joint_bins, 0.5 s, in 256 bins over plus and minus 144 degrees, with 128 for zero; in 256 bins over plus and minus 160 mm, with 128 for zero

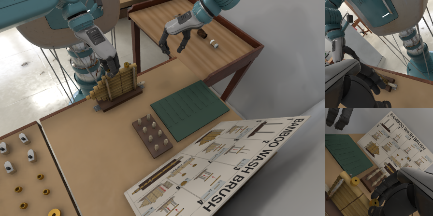R joints 83 22 -96 126 37 -92 96, 395 -20 159, -1 1 -100, 99 15 -1, 10, tips 14 34 124, 23 60 125, 7 58 124. L joints 97 46 -103 87 129 -74 -88, 445 199 183, 0 1 -100, 50 87 0, 24, tips 15 -28 124, 24 -66 125, 6 -66 125. Torso joints 339. Base. Camera 802 -163 586, -39 39 -84, 60 80 9

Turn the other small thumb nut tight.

130 118 126 120 137 114 154 0 128 128 128 128 128 128 128 128 128 128 128 128 128 128 128 128 63 128 128 128 128 128 128 128 128 128 129 128 128 128
